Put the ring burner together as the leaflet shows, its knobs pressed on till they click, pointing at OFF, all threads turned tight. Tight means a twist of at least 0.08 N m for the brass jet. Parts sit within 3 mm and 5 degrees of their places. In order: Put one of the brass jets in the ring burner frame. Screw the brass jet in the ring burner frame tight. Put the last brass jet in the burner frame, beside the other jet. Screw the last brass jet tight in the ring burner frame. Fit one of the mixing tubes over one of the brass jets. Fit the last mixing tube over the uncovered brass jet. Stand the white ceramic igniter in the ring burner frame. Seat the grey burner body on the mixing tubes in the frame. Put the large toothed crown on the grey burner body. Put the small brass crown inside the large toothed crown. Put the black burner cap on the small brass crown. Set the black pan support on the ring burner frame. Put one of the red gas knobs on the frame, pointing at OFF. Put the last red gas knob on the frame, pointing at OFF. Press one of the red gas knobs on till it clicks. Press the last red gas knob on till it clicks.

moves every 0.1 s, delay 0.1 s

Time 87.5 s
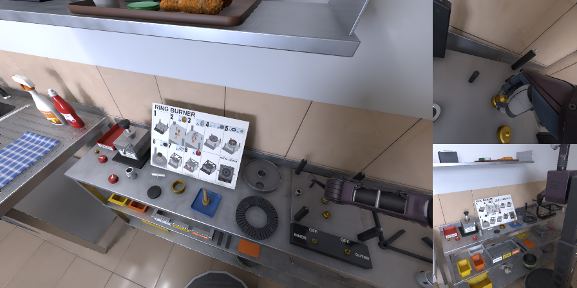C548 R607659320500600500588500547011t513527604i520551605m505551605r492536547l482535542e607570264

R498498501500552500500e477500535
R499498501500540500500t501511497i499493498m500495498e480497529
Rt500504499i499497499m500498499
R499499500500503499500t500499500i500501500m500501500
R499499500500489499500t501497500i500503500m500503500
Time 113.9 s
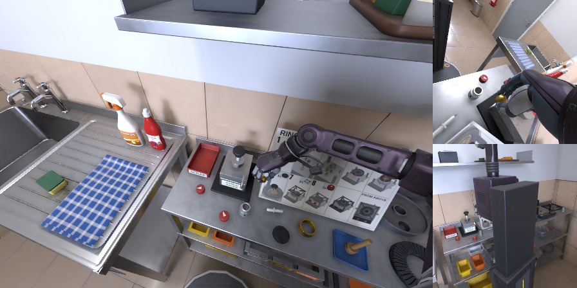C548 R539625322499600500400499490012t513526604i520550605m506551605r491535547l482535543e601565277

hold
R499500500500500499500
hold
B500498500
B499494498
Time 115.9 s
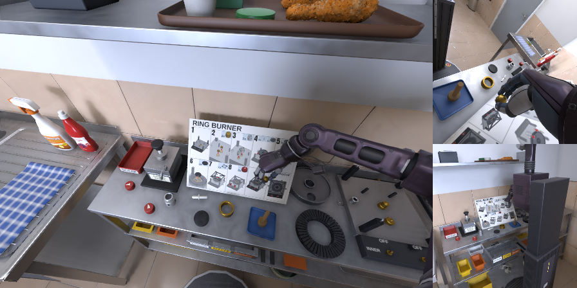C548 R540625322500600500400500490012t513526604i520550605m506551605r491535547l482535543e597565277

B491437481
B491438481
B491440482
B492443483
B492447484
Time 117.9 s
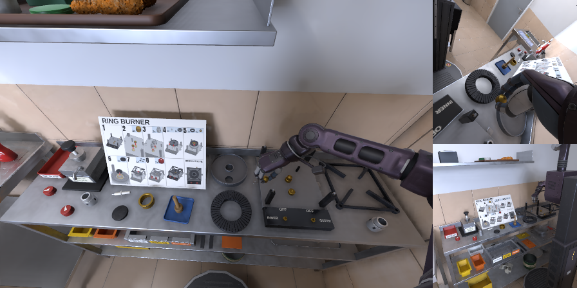C548 R540625322500600500400500490012t513526604i520550605m506551605r491535547l482535543e601565276

hold
R512505502500498500500
R527512504500496500500
R542520507500495500500
R549524508500494500500t502513496r500501500
R552528510500493500500
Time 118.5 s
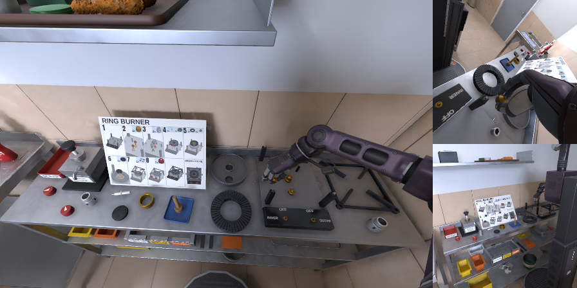C548 R551630324500600500401500486012t513526604i520550605m506551605r491535547l482535543e602567275

R550533509500492499500
R544538508500492499500e487518512
R538542507500492499500e482520514
R527539505e481520515
R516532503501496499500
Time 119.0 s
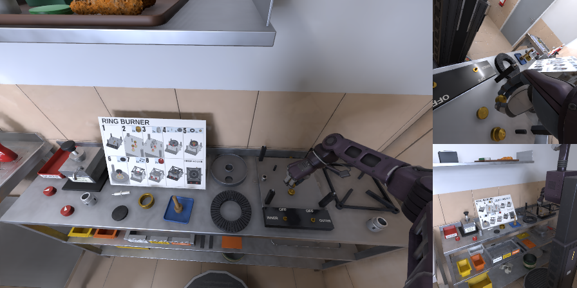C548 R571645328500600500403499475012t514526604i520550605m506550605r491536547l482535543e597575277

R506519501
hold
hold
hold
R499499499
hold
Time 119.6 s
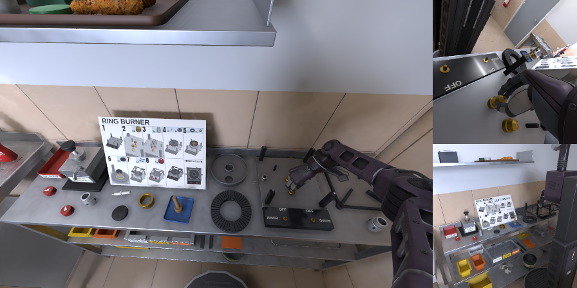C548 R576654329500600500404500471012t514526604i520550605m506550605r491536547l482535543e593580280

hold
hold
hold
R498499500
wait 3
R498502499
R498505499
R498507499
R499506500
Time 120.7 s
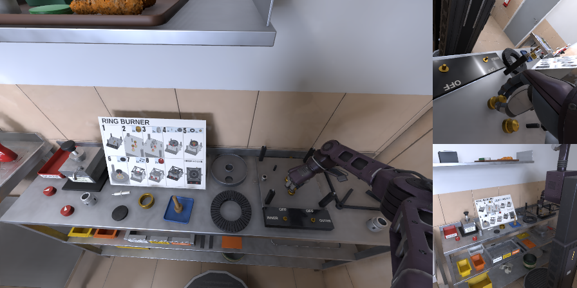C548 R575655329500600500404500471012t514526604i520550605m506550605r491536547l482535543e592580281

hold
Rt500513496m499494498
hold
hold
R499502499500512500500
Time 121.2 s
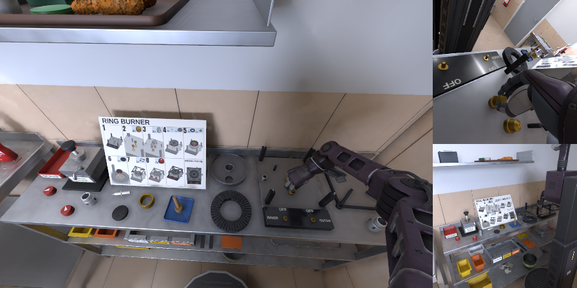C548 R575656329500600501404500471011t514526604i520550605m505550605r491536547l482535543e592581281

R499501499500525500500
R499500499500542500500
R499499500500554500500e531488463
R499499500500562500500
R499499500501561500500
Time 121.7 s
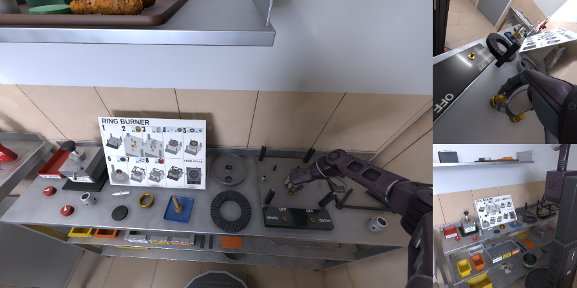C548 R576657329501600500402501517011t513526604i521550605m505549605r491536547l482535543e600580271

R498499500501546501500
R498498500501529501500e508486493
R498499500500518501500
R498499501500515500500
R499499501500514500500
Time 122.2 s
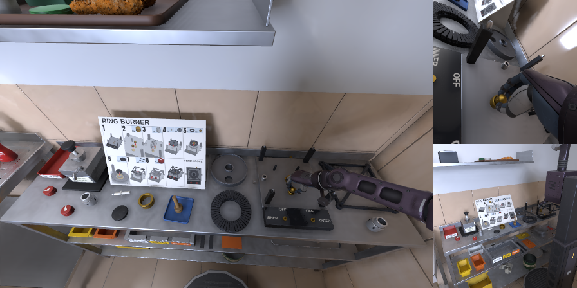C548 R576657329500600500434500575011t512526604i521550605m504549605r491536547l482535543e607572263

R498499500500514500500
R498499499500514500500e500491504
R498499499500514501500t502511497m500496498
R498499499500516501500t503513496
R498500499499523500500t504514496m500495498
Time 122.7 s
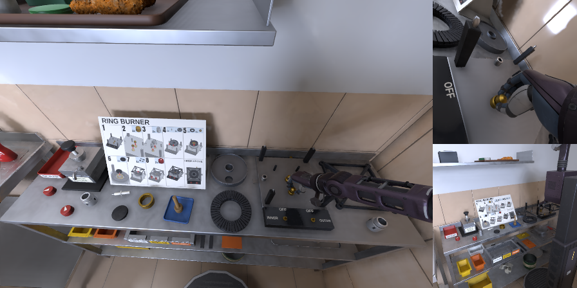C548 R576657329500600500452500588011t511526604i520550605m504550605r491536547l482535543e607568264

R498499500500531499500
R499499500500538499500i498493497
R499499500501546499500e496520494
R499499500501555500500
R500499500501562500500
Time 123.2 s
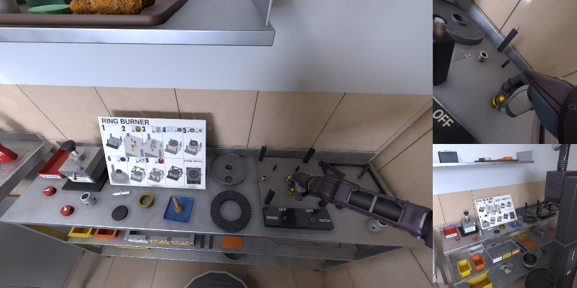C548 R575657329500600499500501600011t511526604i520550605m504550605r491536547l482535543e607578258

R500499500501564500500
R499499500500554499500e478521524
R497500500499541500500e483498533
R497500500499530500500e486473543
R499499499499527500500e485461547
